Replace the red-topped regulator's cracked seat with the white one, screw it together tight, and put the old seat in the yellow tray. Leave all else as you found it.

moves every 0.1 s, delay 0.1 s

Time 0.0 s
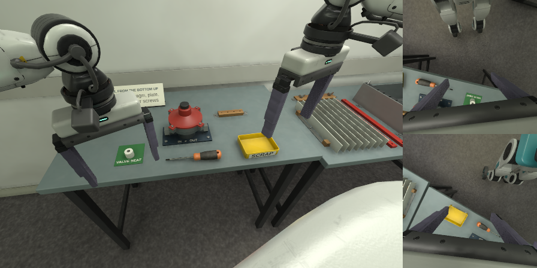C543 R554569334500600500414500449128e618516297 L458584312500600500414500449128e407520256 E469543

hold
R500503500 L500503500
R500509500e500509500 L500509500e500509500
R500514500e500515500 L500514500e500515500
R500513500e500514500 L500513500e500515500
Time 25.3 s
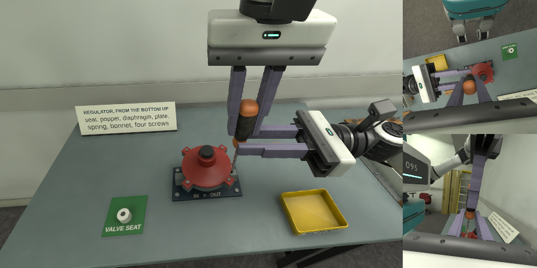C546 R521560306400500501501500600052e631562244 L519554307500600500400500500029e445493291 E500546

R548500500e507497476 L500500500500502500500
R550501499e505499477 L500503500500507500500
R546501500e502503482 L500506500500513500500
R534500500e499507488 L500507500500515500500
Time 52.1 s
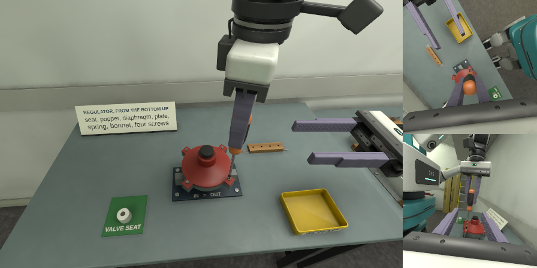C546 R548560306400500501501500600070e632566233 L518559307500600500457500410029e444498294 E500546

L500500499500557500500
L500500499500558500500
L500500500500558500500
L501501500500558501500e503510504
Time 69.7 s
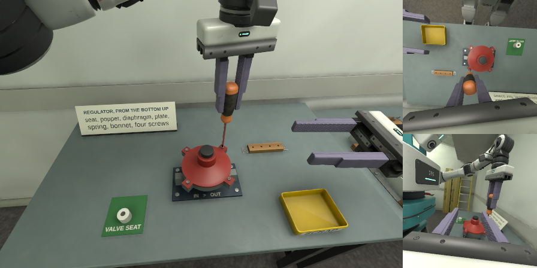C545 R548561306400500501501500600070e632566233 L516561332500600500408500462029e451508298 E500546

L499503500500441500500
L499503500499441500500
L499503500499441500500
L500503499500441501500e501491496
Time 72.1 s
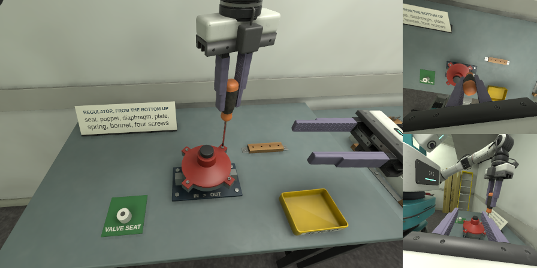C546 R548560306400500501501500600070e632566233 L516560332500600500596500528029e452496291 E500546

L500500500500557500500e499506504
L500500500500558500500
L500500500500558500500
L499500501500558500500
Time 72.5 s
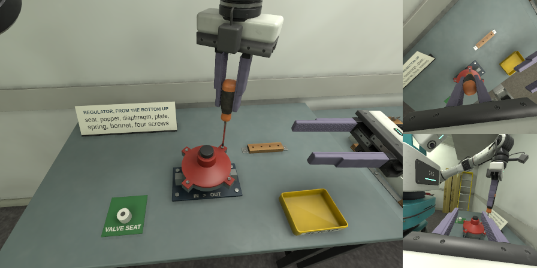C545 R548560306400500501501500600070e632566233 L516560332500600500583500444029e451499293 E500546

L499500502500558500500
L500500501500558500500
L501500500500558500500
L501500500500558500500
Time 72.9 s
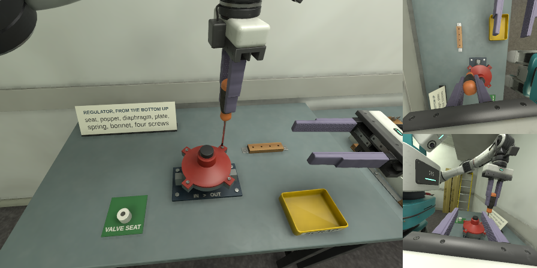C546 R548561306400500501501500600070e632566233 L516560332500600500510500400029e451503295 E500546

L500500500500558500500
L500500501500558500500e501503501
L501500501500558500500
L501499500500558500500
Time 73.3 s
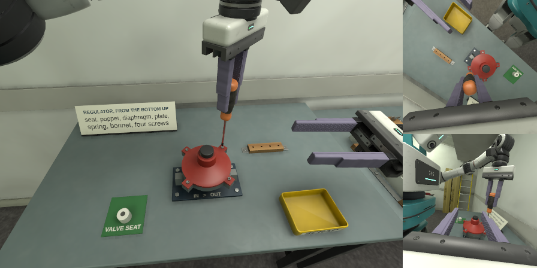C546 R548560306400500501501500600070e632566233 L516560332500600500429500429029e451505297 E500546

L501500499500558500500
L501500500500558500500
L501500500500558500500
L500502499500554501500
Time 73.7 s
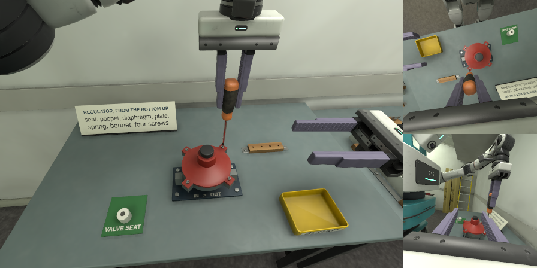C546 R548560306400500501501500600070e632566233 L516559332500600500400500510029e451508297 E500546

L500505499500533500500
L500506500500511500500
L500504500500502500500
hold
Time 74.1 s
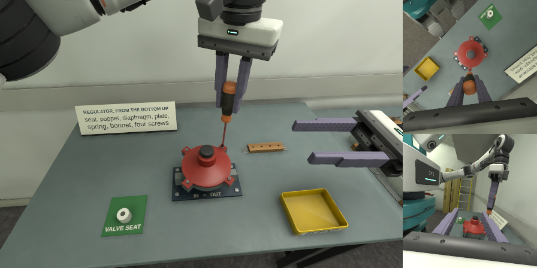C545 R548560306400500501501500600070e632566233 L516561332500600500413500549029e451510298 E500546

hold
L500503500500475500500
L500503501500451500500
L499503501500442500500
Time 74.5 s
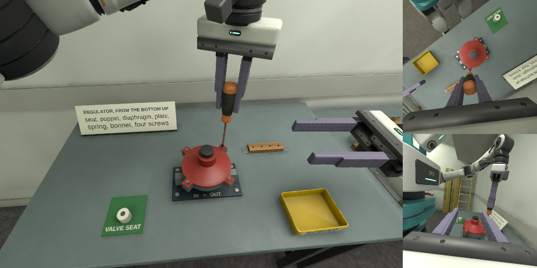C545 R548560306400500501501500600070e632566233 L516561332500600501403500526029e451510298 E500546

L499502501500441500500e499493498
L499503500500441500500
L499503500500441500500
L499503500500441500500
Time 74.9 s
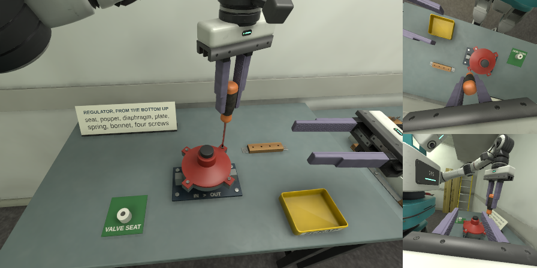C545 R548560306400500501501500600070e632566233 L516561332500600500419500442029e451507298 E500546

L499502500499441500500
L499503500499442501500
L500503499500442501500e501491496
L500503499500441501500
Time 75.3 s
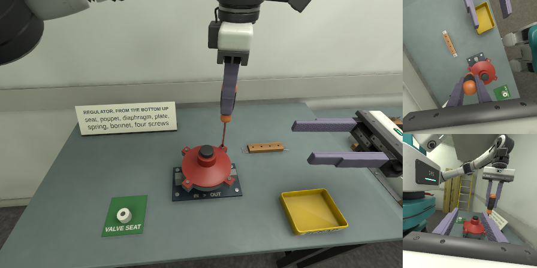C545 R548560306400500501501500600070e632566233 L516561332500600500493500400029e450505297 E500546

L499503499500441500500
L499503499500441500500
L500503499499441500500
L501503499499441501500
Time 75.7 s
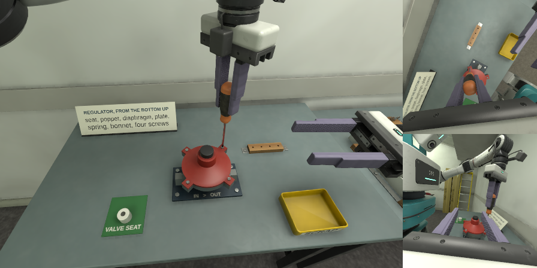C545 R548561306400500501501500600070e632567233 L515561332501600500573500431029e450502295 E500546

L501502499499442501500
L501503499500442500500e504490494
L500503499500441500500
L501503499499441500500
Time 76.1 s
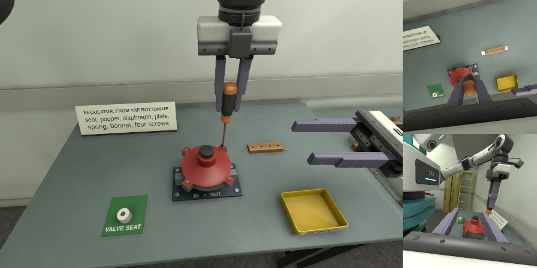C545 R548560306400500501501500600070e632566233 L516561332500600500599499512029e451498293 E500546

L501503500499441500500
L501503500499441500500
L501502500500446500500
L501498499500466501500
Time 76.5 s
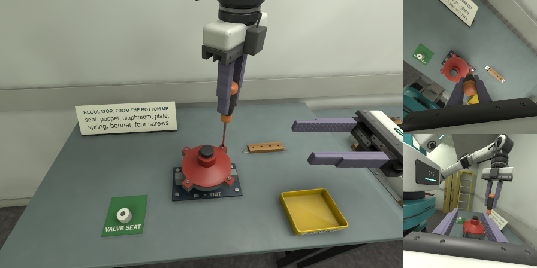C545 R548560306400500501501500600070e632566233 L516561332501600500554499584029e453494291 E500546

L501495500500491500500
L500494500500522500500
L499497500500546500500
L499500500500556500500e497506505
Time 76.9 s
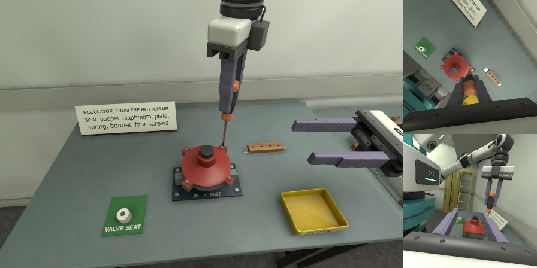C545 R548560306400500501501500600070e632566233 L516559332500600500559500581029e453493290 E500546

L499500500500558500500
L500499499500558500500
L499500500500558500500
L499500501500558500500
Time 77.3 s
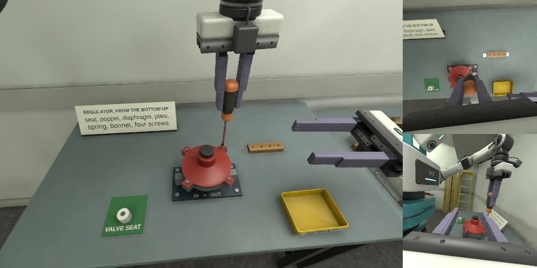C545 R548560306400500501501500600070e632566233 L516559331500600500600500507029e452496292 E500546

L499500501500558500500
L500500501500558500500
L500500500500558500500
L500500500500558500500
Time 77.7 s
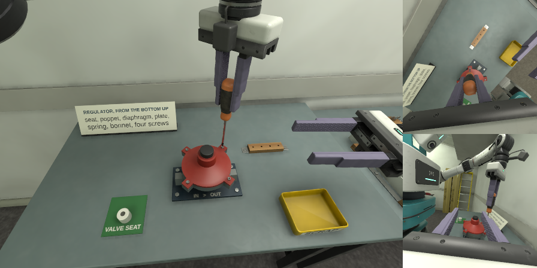C545 R548560306400500501501500600070e632566233 L516559332500600500568500427029e451500294 E500546

L500500501500558500500
L500500501500557500500e501504502
L500500500500557500500
L501500500500558500500
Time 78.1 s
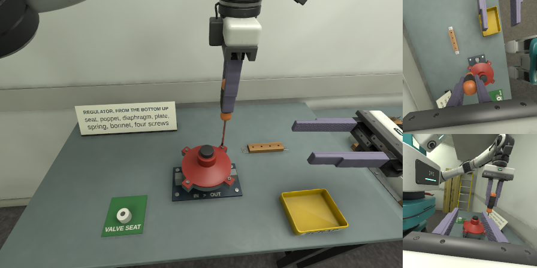C546 R548560306400500501501500600070e632566233 L515559332500600500488500401029e451503296 E500546

L501500501500558500500
L501500500500558500500
L501500500500558500500
L501500500500558500500
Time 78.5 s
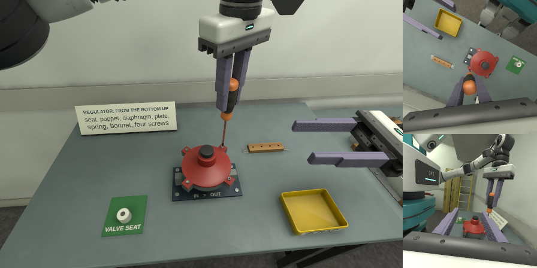C546 R548560306400500501501500600070e632566233 L516560332500600500416500446029e451506297 E500546

L501499500500558500500
L500500500500558500500
L500502499500554500500
L500505500501534500500
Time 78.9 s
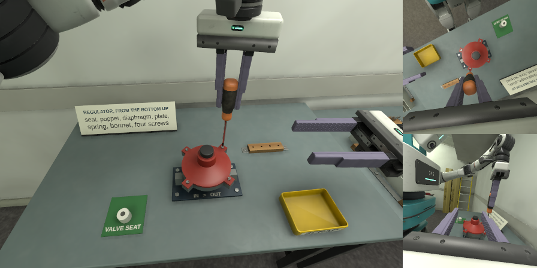C545 R548560306400500501501500600070e632566233 L516560332500600500405500530029e451509298 E500546

L500506500
L500505500
L500503500500500500500
hold
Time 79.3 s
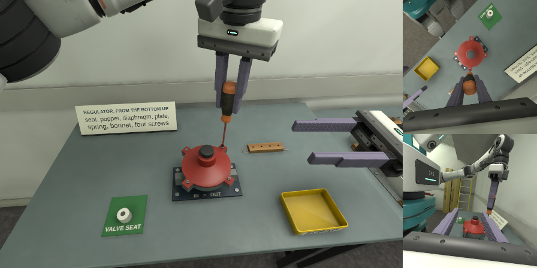C545 R548560306400500501501500600070e632566233 L516561332500600501413500549029e451511299 E500546

hold
L500503501500475500500
L500503501500450500500e502494499
L500503501500442500500
L499503500500442500500
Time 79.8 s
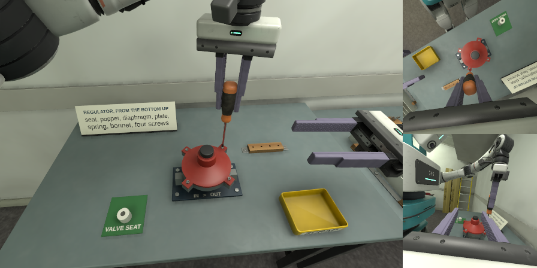C545 R548560306400500501501500600070e632566233 L516561332500600500401500515029e451509298 E500546

L499503500500441500500
L499503500499441500500
L499503500499441500500
L499503500500441501500e501492497
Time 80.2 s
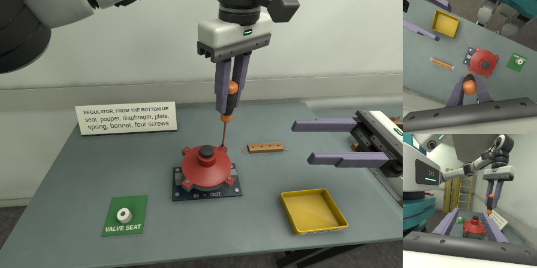C545 R548560306400500501501500600070e632566233 L516561332500600500425500434029e450507298 E500546

L499502499500441501500
L499502499500441501500
L500503499500441500500
L500503499499441500500
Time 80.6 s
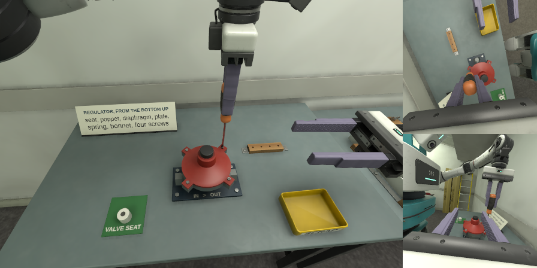C545 R548561306400500501501500600070e632566233 L516561332500600500503500400029e450504296 E500546

L500503499499441500500
L500502499499441501500e502491494
L501503499500441501500
L501503499500441501500
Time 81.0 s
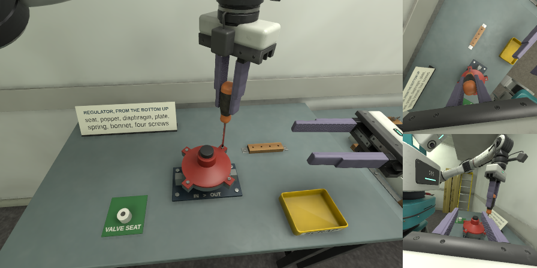C545 R548561306400500501501500600070e632566233 L515561332501600500579499439029e450501295 E500546

L501503499500441500500
L501503499499441500500
L501503500499441500500
L501503500499441500500
